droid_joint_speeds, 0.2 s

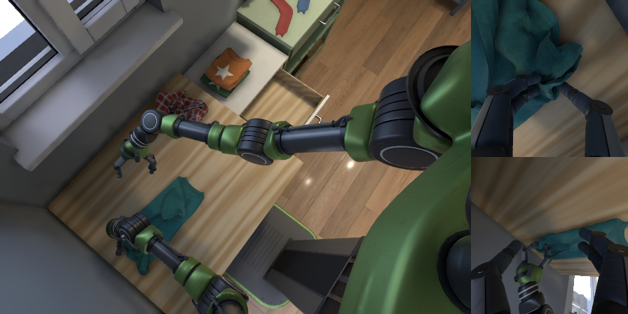R joints -18 31 45 66 -52 116, 618 111 902, -11 46 -88, -54 -77 -33, 90, tips 0 -54 146, 12 53 146, -12 53 146. L joints 3 1 76 -33 -43 -132, 524 292 792, 5 5 -100, 83 56 7, 28, tips 0 23 145, 12 -22 146, -12 -22 146. Torso joints 754. Base. Camera 210 106 1918, 15 -24 -96, -79 -61 3

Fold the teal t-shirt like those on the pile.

[0.00, 0.00, 0.00, 0.00, 0.00, 0.00, 0.28, 0.000, 0.000, 0.000, 0.000, 0.000, 0.000, 0.000, 0.000, 0.000, 0.00, 0.00, 0.00, 0.00, 0.00, 0.00, 0.73, 0.000, -0.010, -0.002, 0.000, 0.006, 0.003, 0.000, 0.007, 0.002, 0.000, 0.000, 0.000, 0.00]
